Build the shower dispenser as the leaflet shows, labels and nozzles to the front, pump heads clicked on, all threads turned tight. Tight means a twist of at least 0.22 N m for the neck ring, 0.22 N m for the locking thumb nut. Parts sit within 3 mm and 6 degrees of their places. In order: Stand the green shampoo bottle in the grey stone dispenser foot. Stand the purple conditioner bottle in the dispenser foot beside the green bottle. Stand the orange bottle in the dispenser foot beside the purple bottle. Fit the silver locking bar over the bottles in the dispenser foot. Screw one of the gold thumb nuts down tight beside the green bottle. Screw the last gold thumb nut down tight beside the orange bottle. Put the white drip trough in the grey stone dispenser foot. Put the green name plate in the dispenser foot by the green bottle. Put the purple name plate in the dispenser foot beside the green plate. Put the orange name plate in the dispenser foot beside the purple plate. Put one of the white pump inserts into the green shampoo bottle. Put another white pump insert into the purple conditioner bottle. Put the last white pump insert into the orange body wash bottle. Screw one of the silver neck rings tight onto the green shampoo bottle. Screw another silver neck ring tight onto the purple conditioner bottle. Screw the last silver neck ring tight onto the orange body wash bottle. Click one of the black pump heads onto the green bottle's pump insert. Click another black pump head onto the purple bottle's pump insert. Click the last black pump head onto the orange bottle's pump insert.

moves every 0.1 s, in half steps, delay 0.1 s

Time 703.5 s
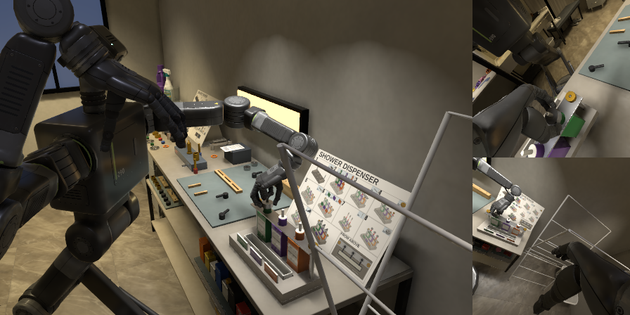C522 R461548386500600500597500525096t515488623i521606624m504606625r487607622l472604602e409565352 L522642502500600499600500505034t516477624i523428626m506428625r490457556l478458551e497580556

Lm500498500
Lt500502500i500498500r500500501l500500501
L498498504500484500500t499502500r500500503l500502503
L498498504500460500500r500501504l501503504
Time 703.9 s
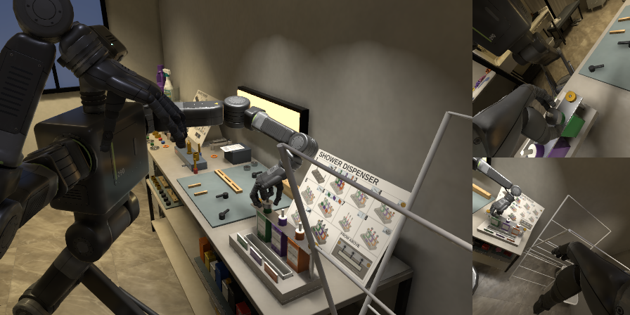C522 R461548386500600500597500525096t515488623i521606624m504606625r487607622l472604602e409565352 L522642502500600499600500510039t516480624i523425626m506426625r490457557l478459552e497580557

L500498504500432500500m500499500r500502506l500501504
L498498502500408500500r500502505l500500503e478498575
L498498504498396500500r500499503l500500503
L498496502498392500500r500500502e462490592
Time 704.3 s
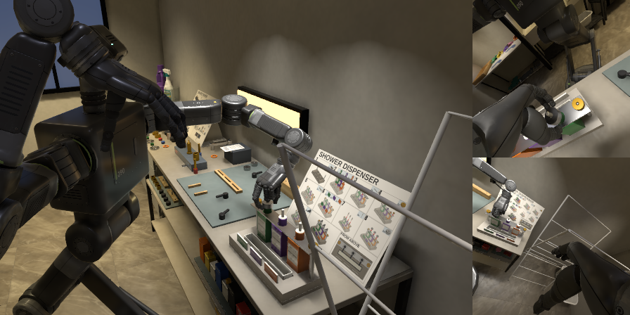C522 R461548386500600500597500525096t515488623i521606624m504606625r487607622l472604602e409565352 L522642502501600500576499565040t515481624i523425626m506425625r490459563l478460557e493581571

L498496502498392500500r500500502
L498496502498392500500l501500501e454478580
L498496502498402500500r500501501
L498496500498416500500e470454539
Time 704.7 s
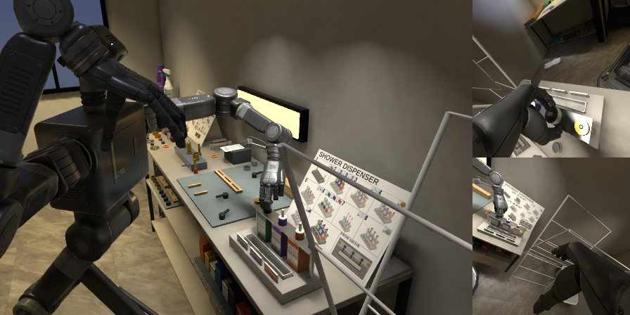C522 R461548386500600500597500525096t515488623i521606624m504606625r487607622l472604602e409565352 L522642503500600501510499600041t515481624i523425626m506425625r490459565l479460559e484576587

L498496500498424500500l500501501
L498496500498432500500
L496500500498438500500
L498498500500442500500e494484506
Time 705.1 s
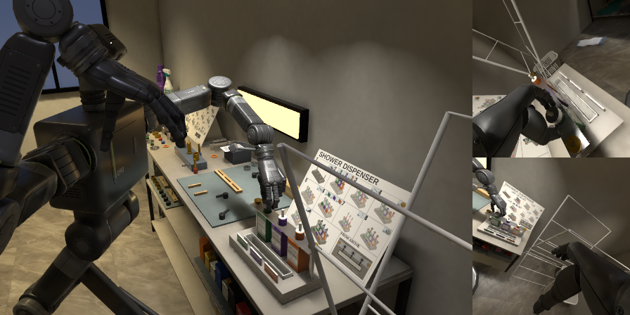C522 R461548386500600500597500525096t515488623i521606624m504606625r487607622l472604602e409565352 L522642502500600500459500591041t515481624i523425626m506425625r490460566l479461560e481567590

L498498500500442500500
L498500500500436500500
L500496498500432500500
L500498500500428500500
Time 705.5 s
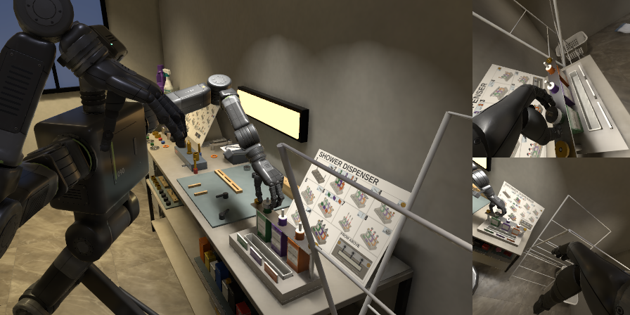C522 R461548386500600500597500525096t515488623i521606624m504606625r487607622l472604602e409565352 L521642502500600500424499564041t515481624i523425626m506425625r490460566l479461560e481568590

L502496500500414498500
L500498498500400500500e543504434
L500498498500394500500
L500498500500394500500e547504404
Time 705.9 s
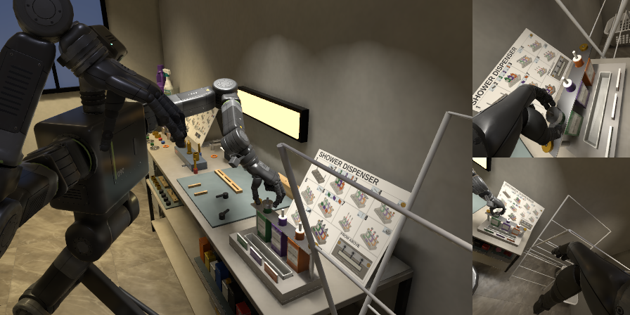C522 R461548386500600500597500525096t515488623i521606624m504606625r487607622l472604602e409565352 L521642502500600500400500501041t515481624i523425626m506425625r490460566l479461560e489570578

L500500500500394500500
L500500500502398500500t500498500i501503500m500502500e534512407
L498500502502426502500t500495500i501505500m500504500
L496498502502460502500i500506500m500504500
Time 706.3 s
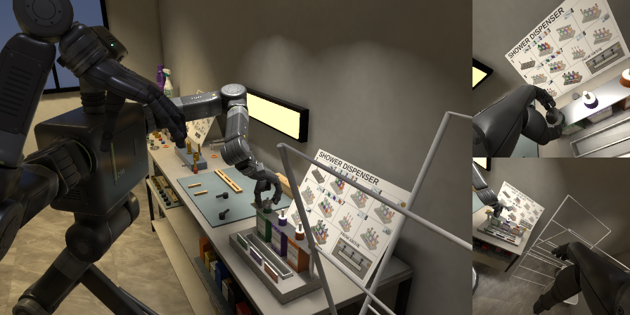C522 R461548386500600500597500525096t515488623i521606624m504606625r487607622l472604602e410565352 L522642501501600500422500437036t516479624i524428626m506427625r490460566l479461560e496572561

L498498504502484502500t499496500i500505500m500504500
L498500504500494500500t499497500m500504500
Lt500494499i499504499m500502499
L498500502500504500500t502479494i498510497m500508497r500499498l501499498
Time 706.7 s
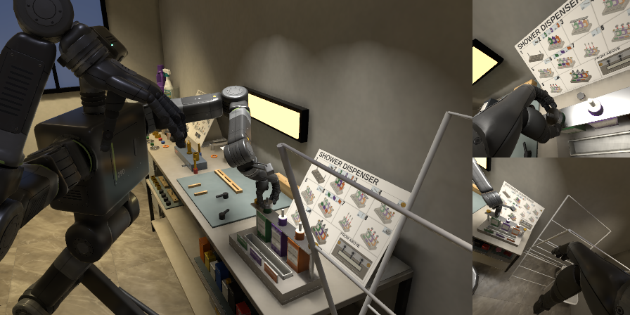C522 R461548386500600500597500525096t515488623i521606624m504606625r487607622l472604602e410565352 L521642502501600500427500432031t515476624i524431626m506430625r490460566l479461560e496573560

L498500502500524500500t504468489i498516495m500514495r500500497
L498498502500548500500t503472490i498515495m500513495r500500497l501500497
L498498504500576500500t502473491i498516496r500500497l500500497e479484561
L500498504500596500500t502476492i498515496m499512496r500500497
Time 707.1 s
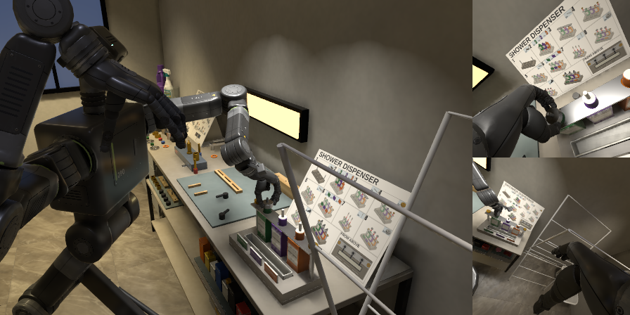C522 R461548386500600500597500525096t515488623i521606624m504606625r487607622l472604602e410565352 L521642501500600500409500460027t516474624i524432625m506431624r490460562l479461556e494571567

L498500504500604500500t501477493i498513497m500511497r500500497l500500498e460492588
L498500504500608500500t501480494i498512497m500509497r500500497l500499498
L498500504500608500500t501483495i499511497m500508498l500499498e454492582
L498500504500606500500t500485496i499510498m500507498r500499498l500499498e457478558
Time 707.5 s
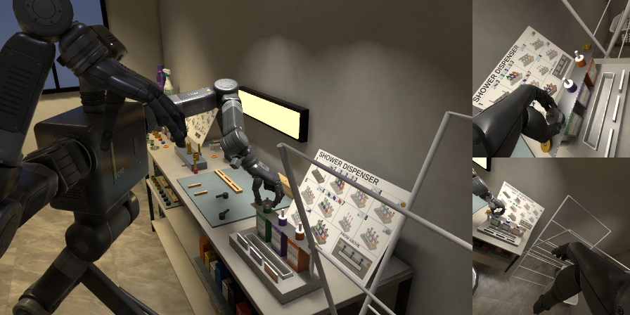C522 R461548386500600500597500525096t515488623i521606624m504606625r487607622l472604602e409565352 L521642502500600501406500535028t516474624i524432626m506431625r491460559l479460553e485569585

L500500502498590500500t500486497i499509498l500499498
L500500502498570502500t500487497m500506498r499499498
L500500504498560502500t500487497r499499499l500499499
L502500504498558500500t501488497i498508498
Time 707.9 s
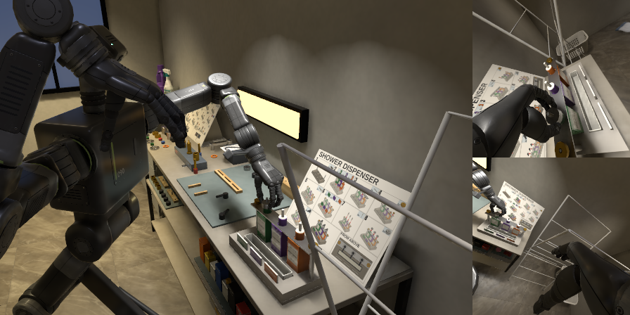C522 R461548386500600500597500525096t515488623i521606624m504606625r487607622l472604602e409565352 L521642502500600501440499580028t515475624i524432626m506431625r490459557l478459551e481565590

L502500502500556500500r500498499
Re502500500 L502500502500556500500i499508498e504542506
L500500502500558500500t500486497e504562508
L500500504500564500500t500485496i499509498
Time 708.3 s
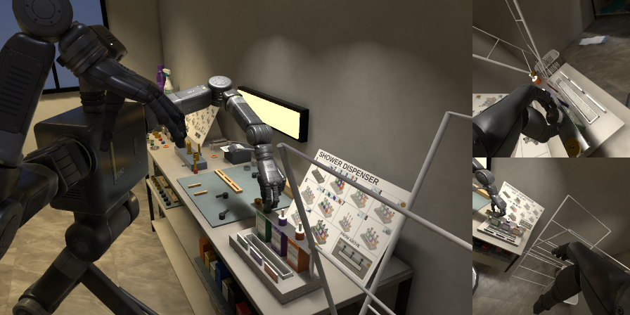C522 R461548386500600500597500525096t515488623i521606624m504606625r487607622l472604602e409565352 L522642502500600500477500597029t516475624i524432626m506431625r490457556l478458551e481572591

L500500502500576500500
L500500500500586500500
L500500500500596500500e539526440
L500500500500606500500
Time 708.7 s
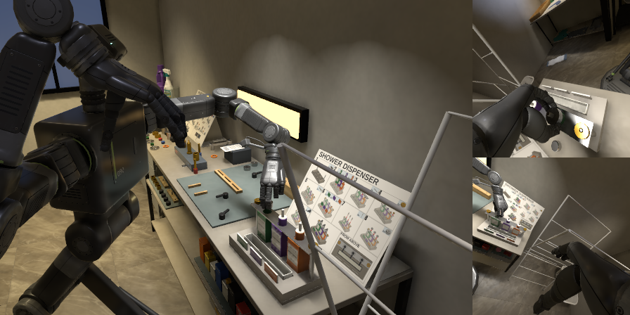C522 R461548386500600500597500525096t515488623i521606624m504606625r487607622l472604602e409565352 L522642502500600500538500593028t516475624i524432626m506431625r490457556l478458551e487580582

L500500500500606500500e544510412
L498500500500608500500
L498500500502610498500e533500403
L498500500502600498500t500489498i499506499m500504499
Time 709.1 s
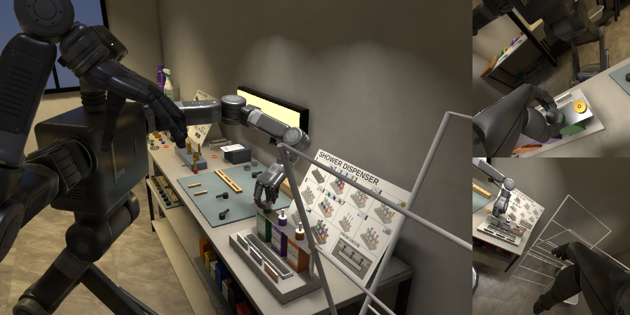C522 R461548386500600500597500525096t515488623i521606624m504606625r487607622l472604602e410565352 L522642502500600499592501538028t516475624i524432626m506431625r490457556l478458551e496582564

L500498502502568500500t500497500i500502500m500501500
L500500502502538500500t500501500i500499500m500499500
L500500504502516498500t500501500i500499500m500499500
Lt499501500i500498500m500498500
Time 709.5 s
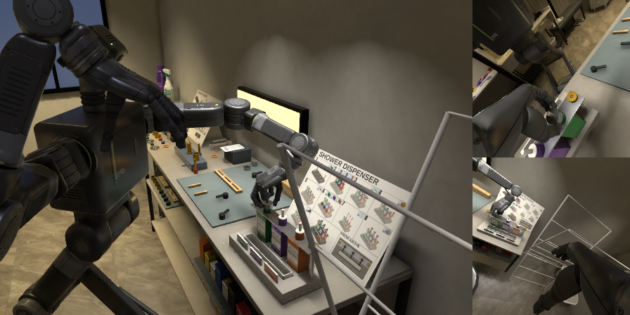C522 R461548386500600500597500525096t515488623i521606624m504606625r487607622l472604602e410565352 L522642501499600499600501505032t516477625i524430626m506430625r490457556l478458551e498582555

Lt499502500i500498500m500497500
Lt500504500i500494500m500495500r500501502l500501501
Lt500504500m500497500r500503503l501502503
Li500497499r500502506l501503504
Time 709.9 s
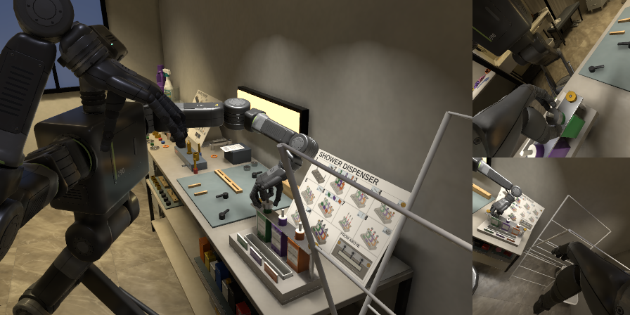C522 R461548386500600500597500525096t515488623i521606624m504606625r487607622l472604602e410565352 L522642502500600500600500505040t515480625i524425626m506425625r490458558l478459552e498582555

L498498502500492500500i500500499r500500504l501501505
L498498502500470500500r500500503e495494522
L498498504500444498500r500500502l500500503
L500498504498416498500r500500502
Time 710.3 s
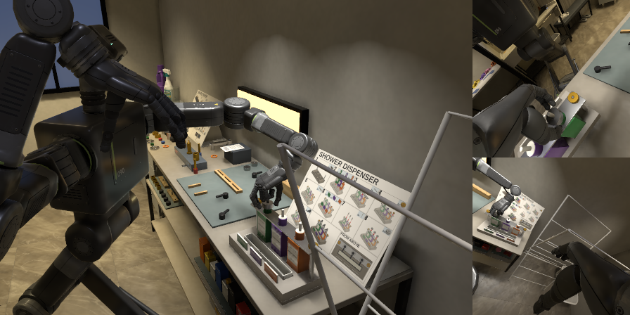C522 R461548386500600500597500525096t515488623i521606624m504606625r487607622l472604602e409565352 L522642502500600501596500526041t515481625i524425625m506425625r490459563l479461558e497581560

L498498504498398500500r500500502l500500502e472500591
L498498504498390500500r500500502
L498496502498388500500e455486596
L498496502498392500500r500501501
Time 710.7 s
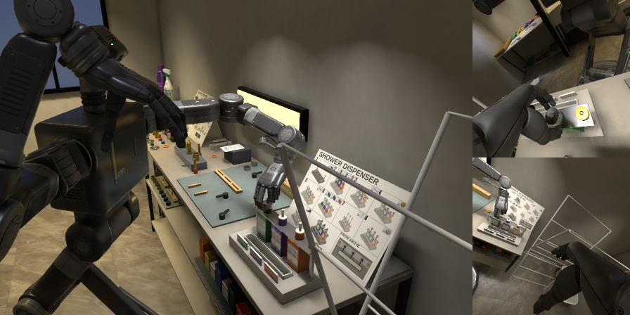C522 R461548386500600500597500525096t515488623i521606624m504606625r487607622l472604602e410565352 L522643502500600501550499587041t515481625i524425625m506425625r490459565l478461559e489580579

L498496502498396500500e455470572
L498498502498412498500r500500501e468458545
L498498502498428498500
L498498500498434500500
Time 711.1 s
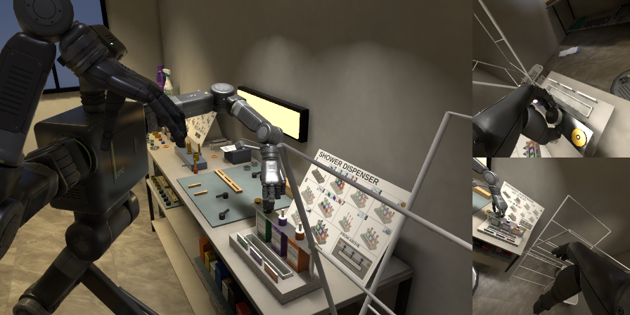C522 R461548386500600500597500525096t515488623i521606624m504606625r487607622l472604602e409565352 L522643502500600501487499599041t515481625i524425625m506425625r490460566l479461560e482573590

L500498500498436500500e490454504
L498498500500440500500
L496498500500444500500
L498498500500444500500
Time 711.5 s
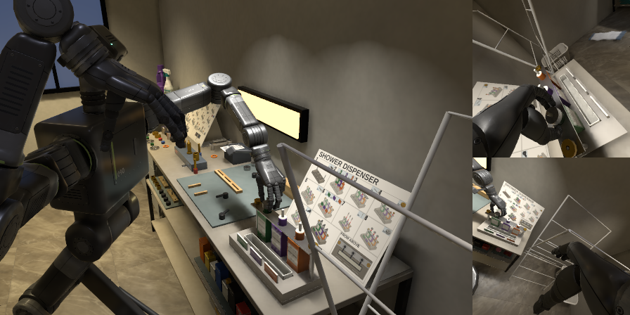C522 R461548386500600500597500525096t515488623i521606624m504606625r487607622l472604602e410565352 L521643502500600500445500584041t515481625i524425625m506425625r490460566l479461560e481565590

L500498502500438500500
L500498502500428500500e515506481
L500498500498420498500
L502496498500408498500
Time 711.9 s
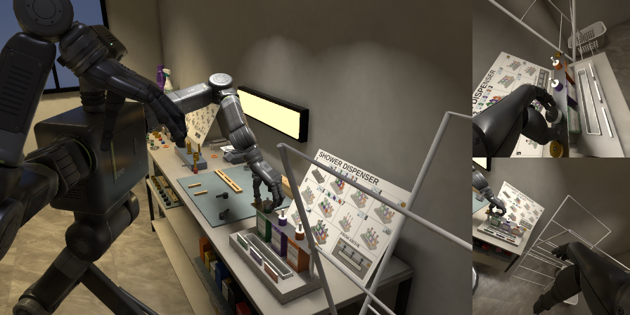C522 R461548386500600500597500525096t515488623i521606624m504606625r487607622l472604602e410565352 L521642502500600500411500546041t515481625i524425625m506425625r490460566l479461560e484566586

L500498498500396500500e546506424
L500500498500390500500
L500500500500388500500e545508398
L500500500502386500500
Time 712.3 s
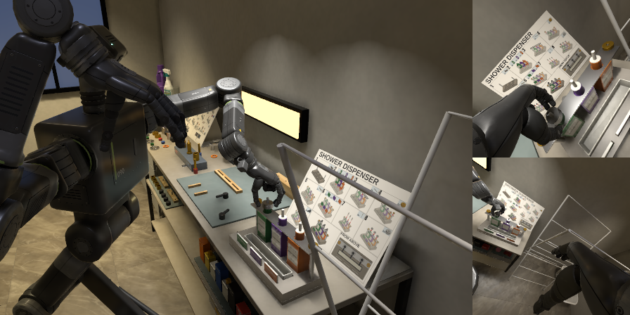C522 R461548386500600500597500525096t515488623i521606624m504606625r487607622l472604602e410565352 L521642502500600499405500469041t515481625i524425625m506425625r490460566l479461560e493568569

L498498500502392500500t500497500i500502500m500502500e530518409
Re498498500 L496500502502422502500t500494500i500504500m500505500
L498498502502456502500i500504500
L498496504500480502500t500495500i500504500m500505500
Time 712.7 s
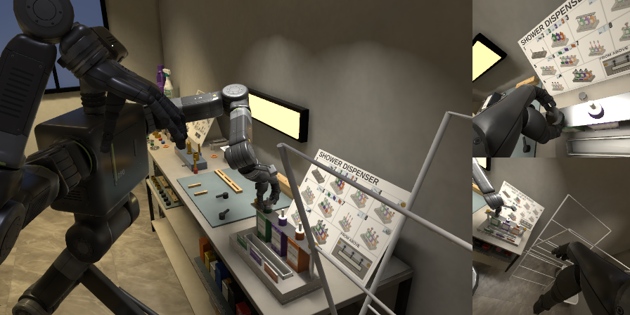C522 R461547386500600500597500525096t515488623i521606624m504606625r487607622l472604602e410565352 L522642501501600500437501422033t515477625i524429625m506429625r490460566l479461560e497570556

L496502504i500504500m500504500
Lt500495499i499502500m500502499
L498500502500502500500t501480494i498508498m500508497r500500497l500500498
L498500502500522500500t503468488i498513496m500513494l501500497
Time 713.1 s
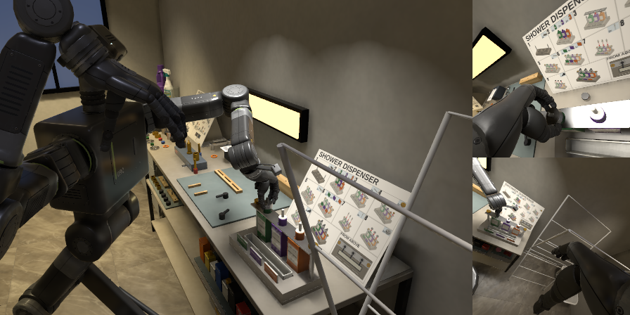C522 R461548386500600500597500525096t515488623i521606624m504606625r487607622l472604602e409565352 L521642501500600500439500421029t515475624i524430625m506431625r490460566l478461559e497571555

L500500502500548500500t503472490m500513495r500500497
L500498504500578500500t502475492r500500497l501499498
L498498504500598500500t500477492m500512496r500500497l500500498e474482581
L498500504500608500500t500478492i498512497m500511496r500500497l500500498
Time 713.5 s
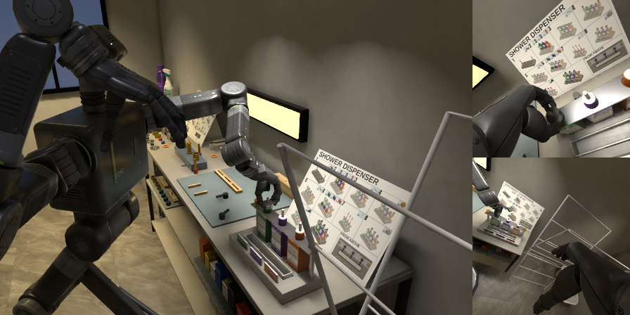C522 R461548386500600500597500525096t515488623i521606624m504606625r487607622l472604602e409565352 L521642502500600501408500462028t517473624i524430625m506431625r490460561l479460556e494568567

L500498502498610500500t500479494i499511498m500510497r500500497l500500498e459494596
L500500502498612500500t499480494i499510498m500509497l500499498
L498500504498612500500t499481494r500499497l500499498e450490580
L498500504498596500500t499482495i498509498l500499498
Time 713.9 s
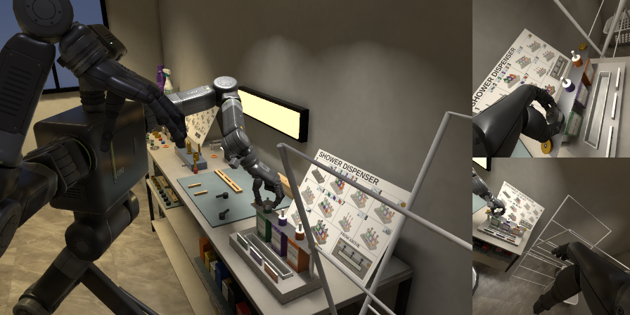C522 R461548386500600500597500525096t515488623i521606624m504606625r487607622l472604602e409565352 L521643502500600501409500541028t516473624i524430625m506431625r490459558l479459553e485567585

L500500502498578500500t500483495m500508497l500499498e477476525
L500500502500566500500r499499499
L500500502500562500500t500482495
L502500502500556500500t500481494i499510497m500509497r500499499e498498502
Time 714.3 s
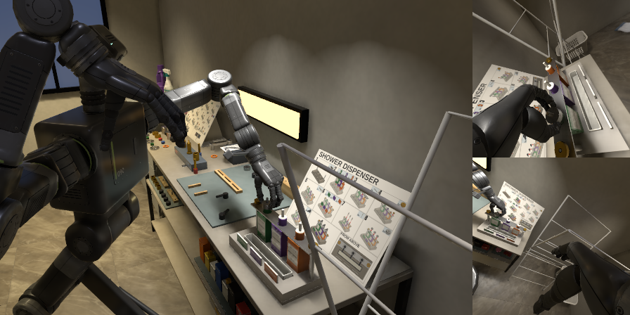C522 R461548386500600500597500525096t515488623i521606624m504606625r487607622l472604602e409565352 L521643502500600501441500581028t516474624i524430625m506431625r490458556l478458551e481562588

L502498502500552500500t500480494i499511497r500498499e500528510
L502498502500552500500m500510497e501554516
L500500502500556500500t500478493e504566510
L500500502500568500500t499485496i499507498m501507498e510576498
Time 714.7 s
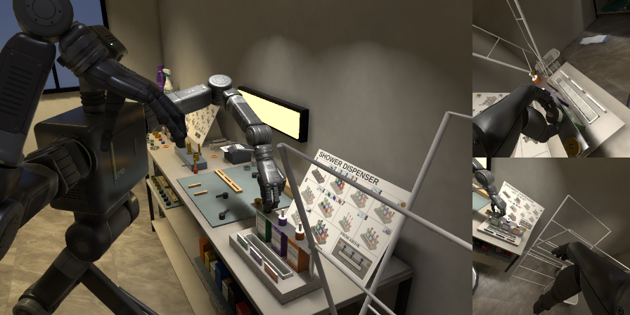C522 R461548386500600500597500525096t515488623i521606624m504606625r487607622l472604602e409565352 L522643502500600501476499597028t516473624i524430625m505431625r490457556l478458551e482571590

L498498500498580500500e519574481
L498498500498592500500i499508499
L500500500500604500500t499481494i499510498m500509497
L500500500502610500500t500479494i498511498m500510497e548516414
